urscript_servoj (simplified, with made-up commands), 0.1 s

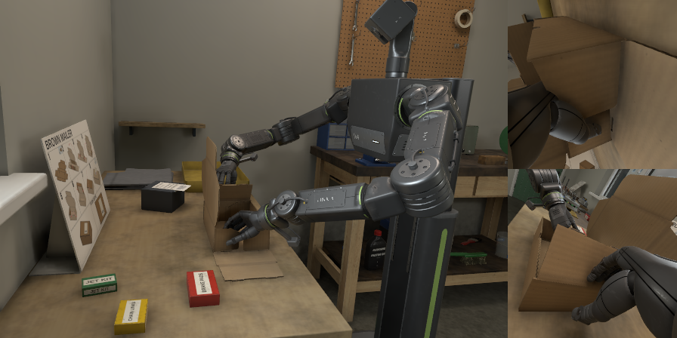R joints 47 48 -62 93 106 -41 -41, 518 -115 884, -2 38 -93, 48 81 33, 44, tips 13 11 106, 16 62 106, 3 72 105, -11 81 102, -24 81 90. L joints 50 49 -83 99 26 -16 -29, 553 126 825, 79 2 -61, 2 100 5, 0, tips 9 -33 104, 19 -45 105, 4 -43 105, -10 -42 101, -24 -41 91. Torso joints 733. Base. Camera 716 1017 1221, -23 -95 -21, -97 22 5
right: servoj([0.8267, 0.8459, -1.0860, 1.6145, 1.8470, -0.7184, -0.7072])
right: rq_move(116)
right: set_thumb([0.013, 0.011, 0.106])
right: set_index([0.016, 0.062, 0.106])
right: set_middle([0.003, 0.072, 0.105])
right: set_ring([-0.011, 0.081, 0.102])
right: set_little([-0.024, 0.081, 0.090])
left: servoj([0.8785, 0.8623, -1.4560, 1.7359, 0.4541, -0.2718, -0.5112])
left: rq_move(255)
left: set_thumb([0.009, -0.033, 0.104])
left: set_index([0.019, -0.045, 0.105])
left: set_middle([0.004, -0.043, 0.105])
left: set_ring([-0.010, -0.042, 0.101])
left: set_little([-0.024, -0.041, 0.091])
set_torso([0.733])
set_base([0.000, 0.000, 0.0000])

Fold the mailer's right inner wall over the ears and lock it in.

right: servoj([0.8850, 0.7227, -1.1210, 1.5007, 1.8156, -0.8234, -0.8406])
right: rq_move(37)
right: set_thumb([0.012, 0.001, 0.105])
right: set_index([0.019, 0.085, 0.105])
right: set_middle([0.004, 0.080, 0.106])
right: set_ring([-0.011, 0.077, 0.102])
right: set_little([-0.024, 0.078, 0.090])
left: servoj([0.8400, 0.8470, -1.4311, 1.7055, 0.4156, -0.2538, -0.5102])
left: set_thumb([0.014, -0.050, 0.097])
left: set_index([0.017, -0.036, 0.101])
left: set_middle([0.004, -0.039, 0.103])
left: set_ring([-0.010, -0.041, 0.101])
left: set_little([-0.023, -0.041, 0.092])
set_torso([0.732])
set_base([0.000, 0.000, -0.0001])
